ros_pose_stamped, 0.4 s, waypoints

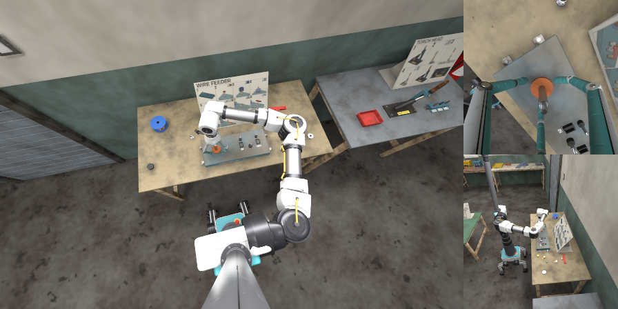R 517 -19 61, 1 -2 -100, 46 -89 2, 65, tips 0 -38 199, 34 20 200, -34 21 200. Base. Camera 120 -19 975, 35 -8 -93, -24 -97 0
pose: {position: {x: 0.5167, y: -0.0187, z: 0.0614}, orientation: {x: 0.972, y: 0.235, z: 0.003, w: 0.010}}
gripper: {position: 0.0654}
thumb: {thumb_x: 0.0000, thumb_y: -0.0379, thumb_z: 0.1992}
index: {index_x: 0.0340, index_y: 0.0199, index_z: 0.1995}
middle: {middle_x: -0.0343, middle_y: 0.0206, middle_z: 0.1995}
base: {forward: 0.0000, left: 0.0000, turn_left: 0.000}

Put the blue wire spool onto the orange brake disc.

pose: {position: {x: 0.5166, y: -0.0186, z: 0.1778}, orientation: {x: 0.941, y: 0.337, z: 0.002, w: 0.000}}
gripper: {position: 0.1133}
thumb: {thumb_x: 0.0000, thumb_y: -0.0627, thumb_z: 0.1992}
index: {index_x: 0.0548, index_y: 0.0313, index_z: 0.1997}
middle: {middle_x: -0.0542, middle_y: 0.0308, middle_z: 0.1997}
